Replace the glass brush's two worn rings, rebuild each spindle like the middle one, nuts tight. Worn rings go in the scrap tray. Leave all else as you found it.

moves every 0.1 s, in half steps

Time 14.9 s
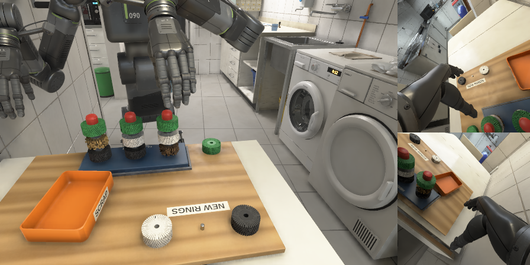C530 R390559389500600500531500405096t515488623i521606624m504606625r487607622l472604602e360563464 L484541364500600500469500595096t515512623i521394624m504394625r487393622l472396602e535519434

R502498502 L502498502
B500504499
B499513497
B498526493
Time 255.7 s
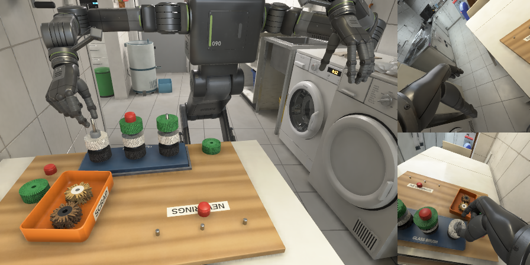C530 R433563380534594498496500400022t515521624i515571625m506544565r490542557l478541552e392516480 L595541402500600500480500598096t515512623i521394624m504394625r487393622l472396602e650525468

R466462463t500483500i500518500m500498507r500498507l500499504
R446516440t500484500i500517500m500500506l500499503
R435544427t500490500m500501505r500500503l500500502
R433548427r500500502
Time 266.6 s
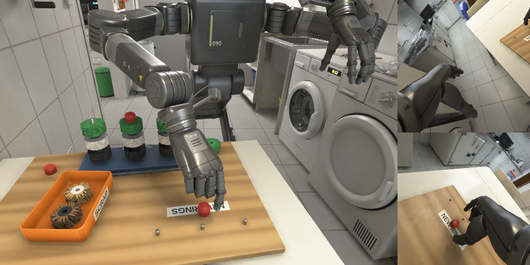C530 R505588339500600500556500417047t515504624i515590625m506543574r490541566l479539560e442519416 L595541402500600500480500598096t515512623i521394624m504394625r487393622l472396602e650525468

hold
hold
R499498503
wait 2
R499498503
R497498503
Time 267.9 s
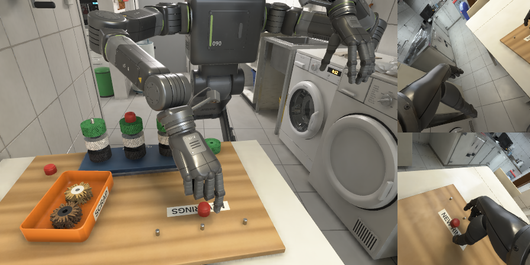C530 R505588339500600500556500417050t515503624i516592626m506543577r490541566l479539560e442519416 L595541402500600500480500598096t515512623i521394624m504394625r487393622l472396602e650525468

Rt500487499i507513499m499542546
Rt500488498i506510498m501555536
Rm501548517
Rm501527502
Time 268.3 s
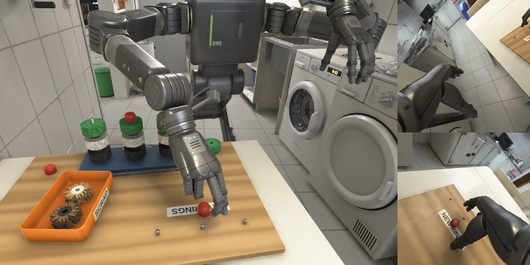C530 R505588339500600500556500417096t515488623i523605624m506600626r490541566l479539560e442519416 L595541402500600500480500598096t515512623i521394624m504394625r487393622l472396602e650525468

hold
hold
Rm500501500
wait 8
R500520500t500510501i500491501m500494500
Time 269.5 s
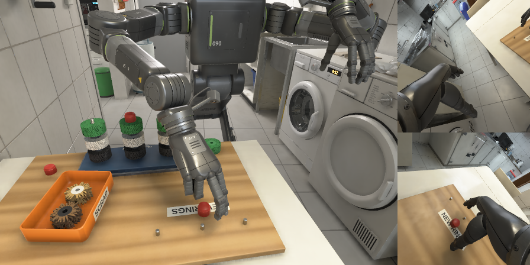C530 R505588339500600500556500417096t515487623i523606624m506606625r490541566l479539560e442519416 L595541402500600500480500598096t515512623i521394624m504394625r487393622l472396602e650525468

R502540499t500516501i500485501m500489500
R502546499t500516501i500485501m500487500e517520494
R502534499t500514500i500488500m500488500
R501516502t500514500i500488500m500488500
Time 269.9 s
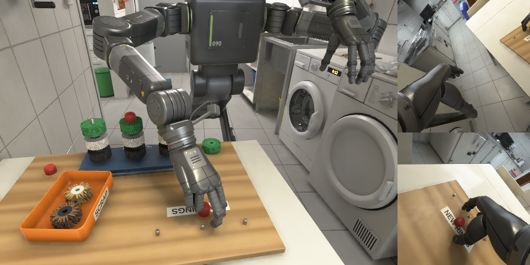C530 R505596338500600500556500417074t515504624i523590625m506594625r490541566l479539560e444523416 L595541402500600500480500598096t515512623i521394624m504394625r487393622l472396602e650525468

Rt500513500i500488500m500488500
R499498503t500510500i500489500m500488500
R499498503t500503500i500495500m500489500
Rt500502500i500497500m500495500
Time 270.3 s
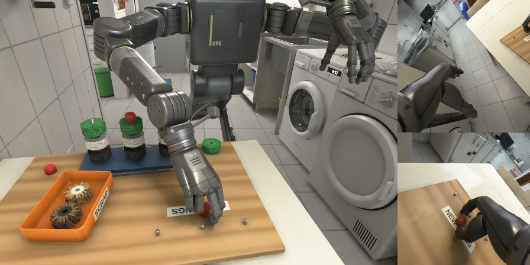C530 R505597338500600500556500417043t515518624i523575625m506577625r490541566l479539560e444524416 L595541402500600500480500598096t515512623i521394624m504394625r487393622l472396602e650525468

Rt500499500m500501500
Rt500504500i500496500m500499500r500500499l500500499
Rt500503500i500496500m500495500r500499500l500501500
Rt500508500i500491500m500488500l500501500
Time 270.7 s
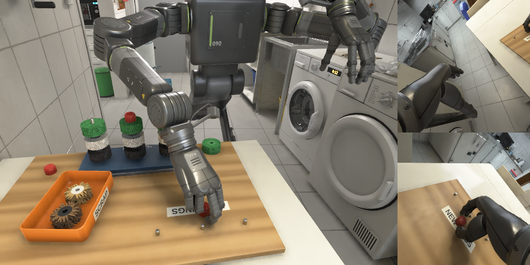C530 R505597338500600500556500417038t515520624i523572625m506574625r490540566l479539559e444524416 L595541402500600500480500598096t515512623i521394624m504394625r487393622l472396602e650525468

Rt500511500i500488500m500488500l500500501
Rt500511500i500495500m500489500
Rt500505500i500495500m500495500r500501500
Rt500502499m500499499l500500499
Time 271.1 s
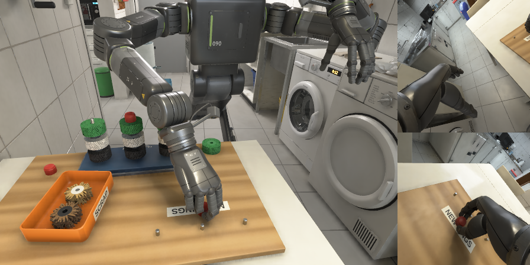C530 R505597338500600500556500417022t515527625i524565626m506564626r490540566l478539560e444524416 L595541402500600500480500598096t515512623i521394624m504394625r487393622l472396602e650525468

Rt501507498i499493498m500497498r500501498l501500498
Rt501511497m500496498r500500497l501500497
Rr500500497
Rt501513497i499493498m500495498r500500497l501500497
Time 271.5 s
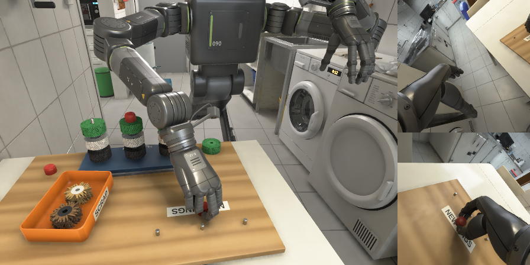C530 R505597338500600500556500417021t515527624i524563626m506563625r490540563l479539557e444524416 L595541402500600500480500598096t515512623i521394624m504394625r487393622l472396602e650525468

Rr500500497
Rr500500497l501500498
R501494502i499492498r500500497l500500498
R499474504t502513497m500494498l500500498
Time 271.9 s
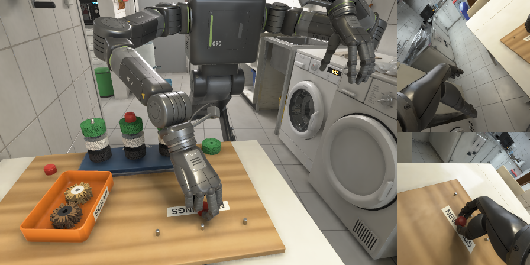C530 R505597338500600500556500417020t515527624i524563626m506563625r490540560l479539554e444524416 L595541402500600500480500598096t515512623i521394624m504394625r487393622l472396602e650525468

R496450508500498500500r500501497l500500498
R492432520498490501500t502514496l500501498
R486430532500478500500
R482440535500458500500t501515496i498492498r500501499
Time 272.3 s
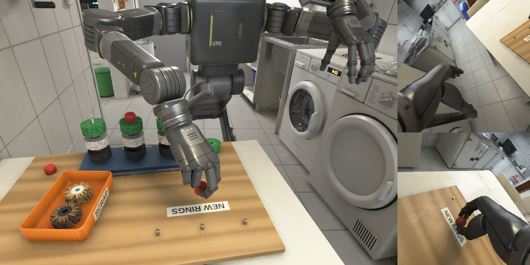C530 R503584343500600500565500424020t515528624i524563626m506563625r490541557l479540552e438518418 L595541402500600500480500598096t515512623i521394624m504394625r487393622l472396602e650525468

R484458535500438500500i498491497m499493498l500501499
R482466542501424502500r499501499
R476462553503416501500t502515496r499501499l500501499
R472454562502410499500
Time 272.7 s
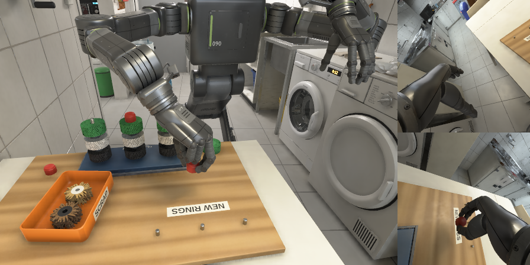C530 R498576352499600500595501470020t515528624i524563626m506562625r490542556l478541551e433521421 L595541402500600500480500598096t515512623i521394624m504394625r487393622l472396602e650525468

R470450567502408499500
R469450570502406499500
R470450567502408499500
R472452567503408501500e516480492
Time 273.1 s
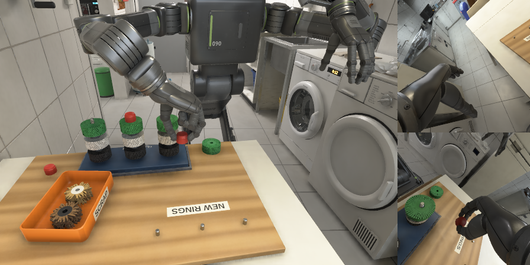C530 R492566366500600499594500535020t515528624i524563626m506562625r490542556l478541551e433520421 L595541402500600500480500598096t515512623i521394624m504394625r487393622l472396602e650525468

R470450567501408502500e517468488
R468450568501408502500e514468491
R468452568501408502500e512474492
R471454565501408504500e509466497
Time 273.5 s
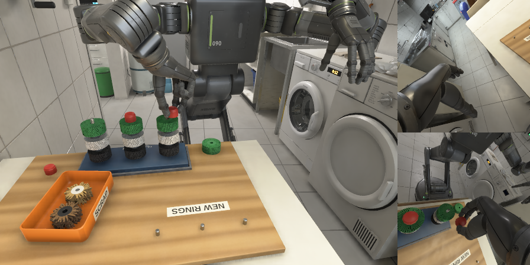C530 R486557378501600499559501581020t515528624i524563626m506562625r490542556l478541551e434514420 L595541402500600500480500598096t515512623i521394624m504394625r487393622l472396602e650525468

R472456562501406504500e509450497
R479470551503426503500e505446503
R484494535503456501500e497468505
R490508520501482502500e495490504
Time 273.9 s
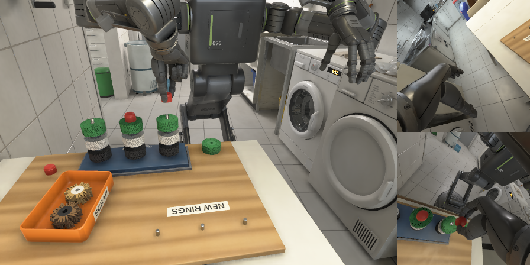C530 R481552388500600499510501600020t515528624i524563626m506562625r490542556l478541551e434505421 L595541402500600500480500598096t515512623i521394624m504394625r487393622l472396602e650525468

R494508508501494502500t500515496r500501499
hold
hold
hold
hold
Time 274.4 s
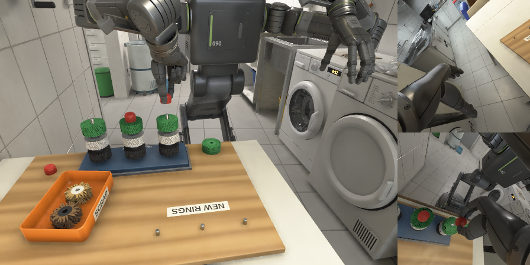C530 R481553389500600500508500600020t514528624i524563626m506563626r490543556l478541551e434505421 L595541402500600500480500598096t515512623i521394624m504394625r487393622l472396602e650525468

hold
hold
R501516502e502498499
R501532504e502496499
R501538504e500504500
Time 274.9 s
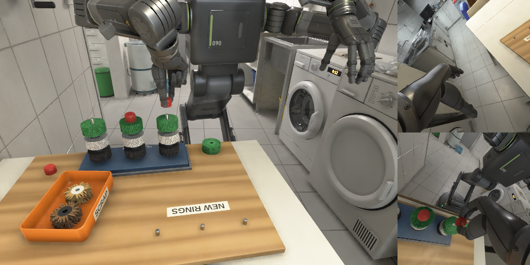C530 R481556389499600500508500600020t514528624i524563626m506563626r490543556l478541551e434505421 L595541402500600500480500598096t515512623i521394624m504394625r487393622l472396602e650525468

R501532502e501510497
R499524503
R499516503
hold
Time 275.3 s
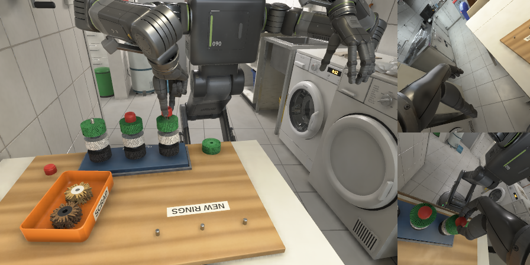C530 R481562389499600500508500600020t514528624i524563626m506563626r490543556l478541551e434507421 L595541402500600500480500598096t515512623i521394624m504394625r487393622l472396602e650525468

R501500502
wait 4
R501498502
hold
hold
R501502502
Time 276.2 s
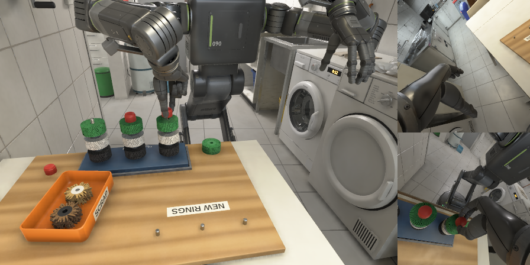C530 R481562389500600500508500600020t514528624i524562626m506563626r490543556l478541551e434507420 L595541402500600500480500598096t515512623i521394624m504394625r487393622l472396602e650525468

R501504502
R501504502
hold
hold
R501500502500546500500t502516496m500493497
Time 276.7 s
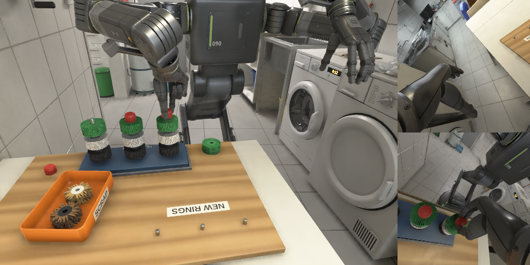C530 R481563389500600500508500600020t514527624i524562626m506562625r490543556l478541551e434507420 L595541402500600500480500598096t515512623i521394624m504394625r487393622l472396602e650525468

R501500502500592500500e446504533
R501500502499612498500i499491497
R499500503499614498500
R499500503499612498500e423502566
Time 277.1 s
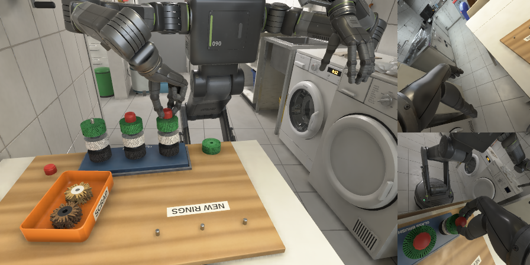C530 R481563389499600500572501569020t514527624i524562625m506562625r490543556l478541551e421509429 L595541402500600500480500598096t515512623i521394624m504394625r487393622l472396602e650525468

R499500503500614500500
R499500503500614500500
R499500503499614498500e439498575
R499500503499602498500t504517495
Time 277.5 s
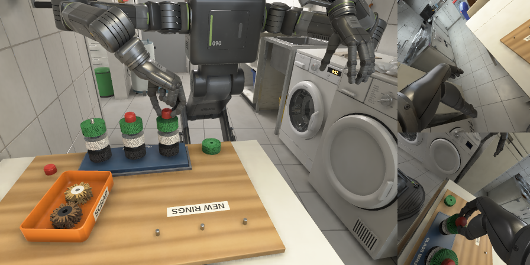C530 R481563389499600500600501505020t513528624i524562625m506562625r490543556l478541551e407508444 L595541402500600500480500598096t515512623i521394624m504394625r487393622l472396602e650525468

R499500503499590498500
R499500503500584500500
R499500504500582500500
R499500504498580501500
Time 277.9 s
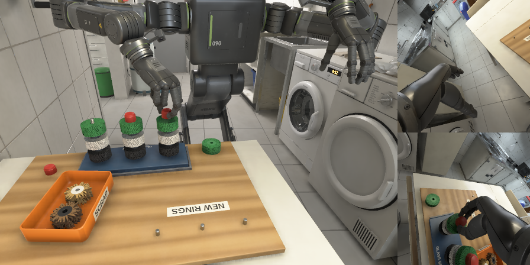C530 R481563388500600501578500437019t514528624i524562625m506563625r490543556l478541551e402508452 L595541402500600500480500598096t515512623i521394624m504394625r487393622l472396602e650525468

R499500504498580501500
R501500504500586500500
R501500504500590500500
R501500504501596502500e540478442
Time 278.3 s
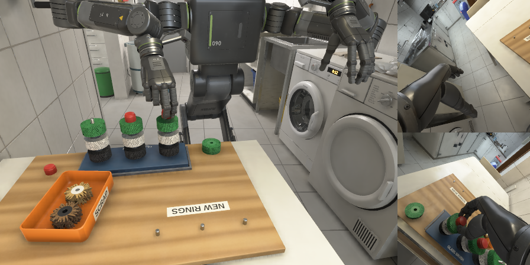C530 R481563388501600500529500404019t514529624i525563625m506563625r490543556l478541551e404507449 L595541402500600500480500598096t515512623i521394624m504394625r487393622l472396602e650525468

R501500504501604502500t504516496i498490497m500491496
R501500504499610503500
R501500504499612503500e585478414
R501500504501612502500
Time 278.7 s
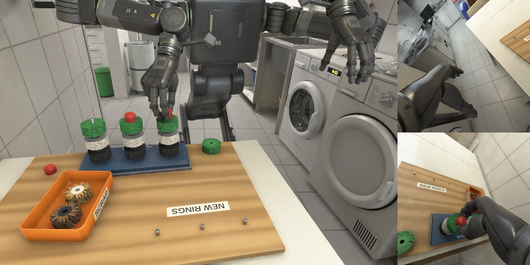C530 R481563388501600500453500412019t515528624i525563625m506563625r490543556l478541551e418502433 L595541402500600500480500598096t515512623i521394624m504394625r487393622l472396602e650525468

R501500504501614502500e593472431
R503500503501614502500e597446448
R501498502501612502500e591436463
R501498502501576502500
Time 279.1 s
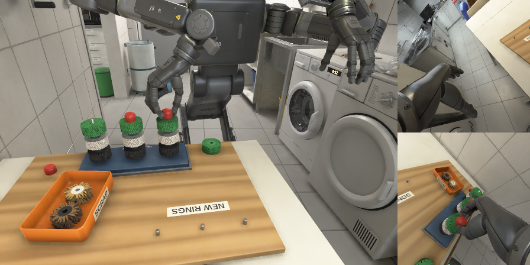C530 R481564389501600500407500464019t515528624i525563626m506563625r490543556l478541551e436493422 L595541402500600500480500598096t515512623i521394624m504394625r487393622l472396602e650525467

R501498502501534502500
hold
hold
R501498502500494500500t502513496i498491497m500493497
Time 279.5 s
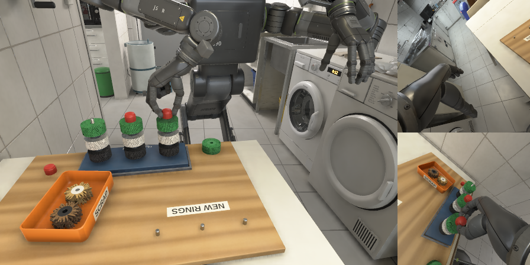C530 R481563389500600500401500487020t515528624i525563626m506563625r490543556l478541551e439493421 L595541402500600500480500598096t515512623i521394624m504394625r487393622l472396602e650525468

R501498502500482500500t501506499i499496499m500497499e497490505
R501498502500442500500t500499500i500501500m500501500
R501498502500402500500
R501498502500380500500t500498500i500501500m500502500e422498550
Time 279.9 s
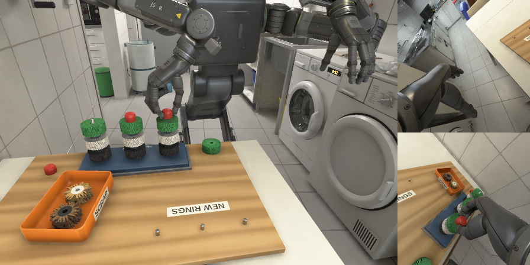C530 R481563389500600500408500460022t516527624i525565626m506564625r490543556l478541551e433491425 L595541402500600500480500598096t515512623i521394624m504394625r487393622l472396602e650525468

R501498502500376500500t500498500i500502500m500502500
R501498502500376500500t500495500i500504500m500504500r500500501
R499500503500380500500t499493500i500508500m500508500r500499502l500499501e402538584
R499498503500390500500t499495500i499507500m500508500r500498506l501498505
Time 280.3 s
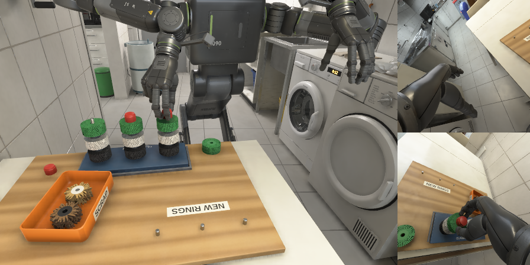C530 R482564389499600501484501401032t515523624i525569626m506570625r490543556l478541551e413496439 L595541402500600500480500598096t515512623i521394624m504394625r487393622l472396602e650525468

R498496501497402499500m500504500r500499504l500499504
R498498501499410498500r500497504l501499506e457528555
R500498500499418498500r500499505
R500496500499422498500i500499500l501499504
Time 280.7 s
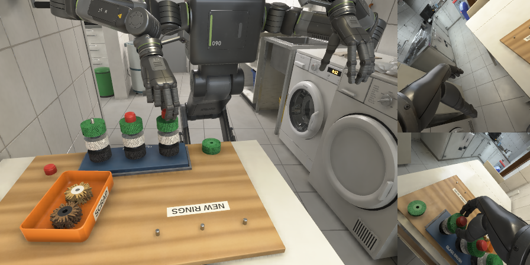C530 R482564389499600500549500413039t515520624i524574626m506574625r490540563l479539557e404501451 L595541402500600500480500598096t515512623i521394624m504394625r487393622l472396602e650525468

R500498500500426500500r500501503l500500502e491518510
R500498500500426500500e498526494
R500498500500424500500r500500501e501532485
R499498503500424500500e509534478 Le500502500
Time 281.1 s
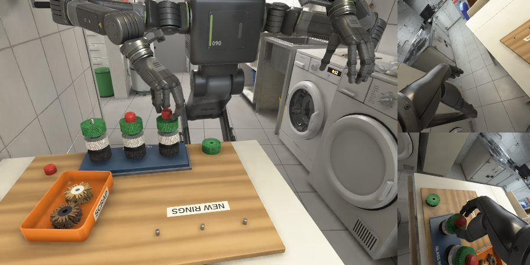C530 R481563388499600500587501450039t515520624i524573626m506574625r490540566l478539560e403506451 L595541402500600500480500598096t515512623i521394624m504394625r487393622l472396602e650525468

R501498502500416500500e521536463
R501498502500404500500
R503500503500390500500
R503498501500382500500
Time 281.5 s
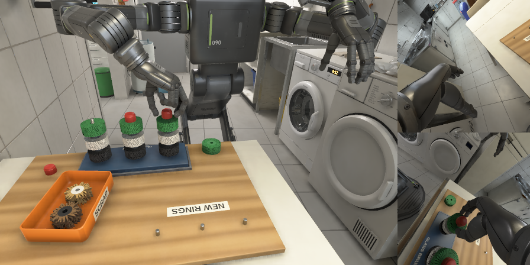C530 R481564389499600500600501505039t515520624i524573626m506574625r490540566l478539560e410512440 L595541402500600500480500598096t515512623i521394624m504394625r487393622l472396602e650525468

R503496501500378500500
R503496501500376500500e583496426
R501496504500398500500
R501496502499446503500
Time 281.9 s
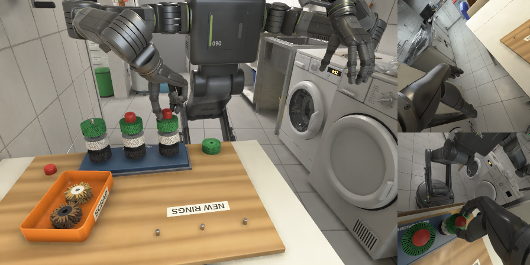C530 R482564389501600500554499584039t515520624i524573626m506574625r490540566l478539560e425512426 L595541402500600500480500598096t515512623i521394624m504394625r487393622l472396602e650525468

R499496503499484503500
hold
hold
hold
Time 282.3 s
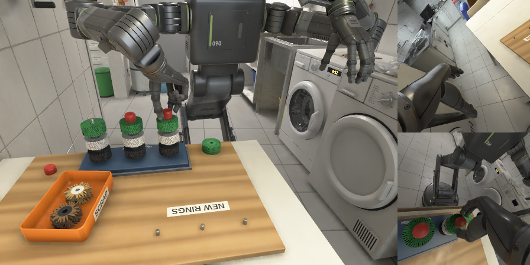C530 R481563389500600500548500588039t515520624i524573626m506574625r490540566l478539560e426512425 L595541402500600500480500598096t515512623i521394624m504394625r487393622l472396602e650525468

R500498500500504500500t500503500i500496500m501498500
R501498502500508500500t500508500i500490500m501492500
R499498503500512500500t500512500m500488500e492494507
R501498502498516501500t500510500i500493500m500489500
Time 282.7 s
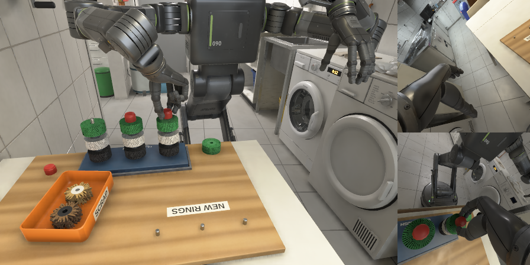C530 R481563389500600500553500585025t515526625i524565626m507567626r490540566l478539560e425512425 L595541402500600500480500598096t515512623i521394624m504394625r487393622l472396602e650525468

R501498502498524501500t500499500m500494500
R501498502500538500500t501504499i499495499m500499499
R499500503500568500500t502511497i499493498m499497498r500500498l501500498
R498500501500600500500t502518495i498491497m499494497r500500497e431498563
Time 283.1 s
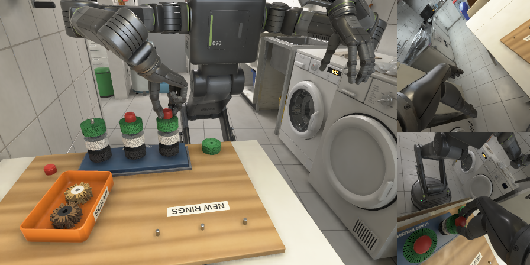C530 R482563389499600500576501565021t514527625i524563626m506563626r490540566l479539559e420512430 L595541402500600500480500598096t515512623i521394624m504394625r487393622l472396602e650525468

R499498503498616501500t502515496i499492498m500495498l501500497
R499498503497616499500t503515495i498492497m500494497r500500497
R501498502499606498500t503516496i498491497r500500497l501500497
R501498502499596498500r500500497
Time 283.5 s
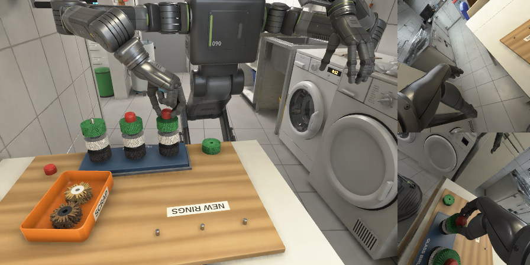C530 R481564389499600500599501490020t514529624i524563626m506564625r490540562l479539556e406512445 L595541402500600500480500598096t515512623i521394624m504394625r487393622l472396602e650525468

R501498502498590501500r500500497l500500498e472492543
R501498502498586501500r500501497l500500498
R501496502499584498500
R501498502499582498500r500501498l500501498
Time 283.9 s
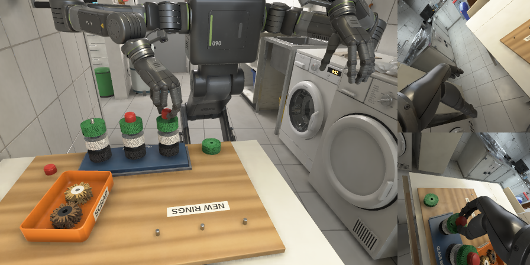C530 R481564389499600500574500433020t514529624i524563626m506564625r490541558l479539553e402511452 L595541402500600500480500598096t515512623i521394624m504394625r487393622l472396602e650525468

R501498502500584500500
R501498502500584500500
R501498502500592500500t504515496i499490497r499501499l500501499
R501498502500602500500
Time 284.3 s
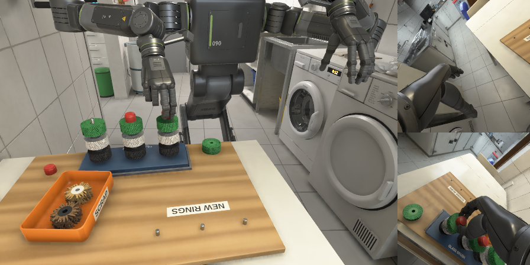C530 R481564389500600500522500402020t514529624i524564626m506564625r490541557l478541552e404510448 L595541402500600500480500598096t515512623i521394624m504394625r487393622l472396602e650525468

R501498502500608500500e562480422
R501498502501614502500r500502499l500501499
R501498502501618502500e589482413
R503498501501620502500e596468421
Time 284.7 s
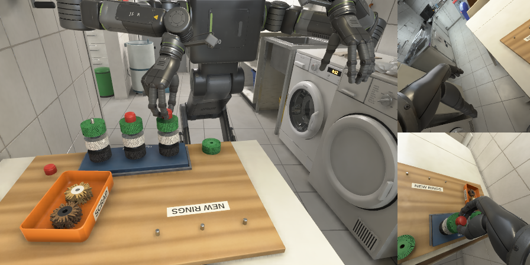C530 R481564389501600500444500417020t515529624i525563626m506564625r490543556l478542551e419507431 L595541402500600500480500598096t515512623i521394624m504394625r487393622l472396602e650524468

R503498501501618502500e601436436
R501498502501618502500e602414457
R501496502501594502500e578424476
R501496502501550502500
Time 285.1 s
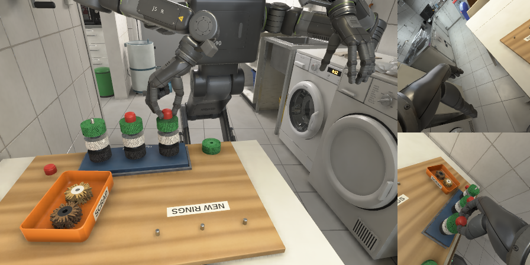C530 R481564389500600499402499481020t514529624i525563626m506564625r490543556l478542550e438493422 L595541402500600500480500598096t515512623i521394624m504394625r487393622l472396602e650525468

R499496503502516499500
hold
hold
R501498502500494500500t501508498i499495499m500497499
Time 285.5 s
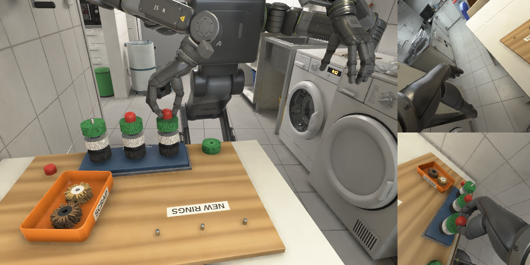C530 R481564389500600500401500488020t515529624i525563626m506564625r490543556l478542550e439492421 L595541402500600500480500598096t515512623i521394624m504394625r487393622l472396602e650525468

R501498502500480500500t499500500i500500501m500501500
R498498501500442500500t500499500i500501500
R498498501500402500500t500498500i500501499m500502500e444488536
R499498503500382500500t500498500i500502499m500502500
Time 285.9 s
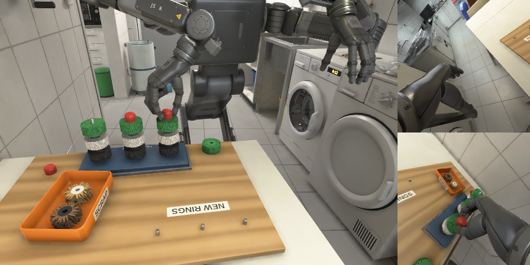C530 R481564388500600500413500450024t515526625i525565626m506566625r490543556l478542550e433491425 L595541402500600500480500598096t515512623i521394624m504394625r487393622l472396602e650525468

R499498504500378500500t499498500i500503500m500503500
R499498503500376500500t500493500i500509500m500507500r500498504l500499503e401528576
R499498503500378500500t500495500i499507500r500499503
R501496502500388500500r500498507l501498506e419538580
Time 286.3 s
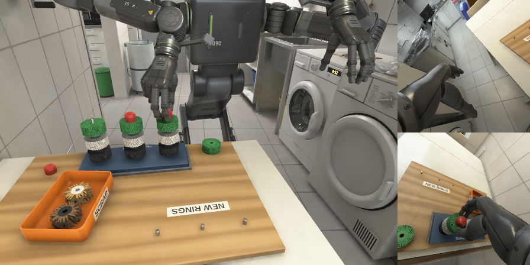C530 R481564389499600500484500401036t515521625i525572626m506572625r490542558l478541553e413495440 L595541402500600500480500598096t515512623i521394624m504394625r487393622l472396602e650525468

R501498502499400498500r500500504l501499503
R500496500499410498500r500500504l501498503
R500498500499418498500r500500502l501499503e471518539
R500498500499424498500r500500502
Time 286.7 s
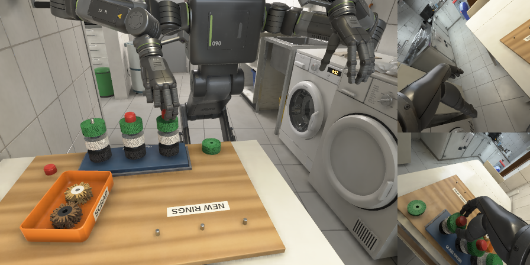C530 R481564389499600500549501413038t515520625i524573626m506573625r490541563l479539557e404501451 L595541402500600500480500598096t515512623i521394624m504394625r487393622l472396602e650525468

R500496500499426498500r500500502e492516509
R500496500500426500500r500499501l500500501e495528497
R500498500500424500500r500499501e501536485
R501500502500424500500r500499501e511536475 Le500504500
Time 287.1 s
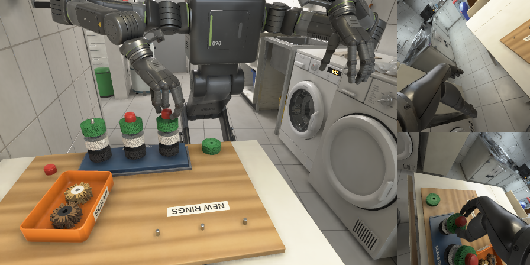C530 R481564388499600500587501450038t515520625i524573626m506573625r490541565l479539559e403506451 L595541402500600500480500598096t515512623i521394624m504394625r487393622l472396602e650525468

R501498502500416500500e521536463
R501496502500402500500
R501500504500390500500
R503498503500384500500
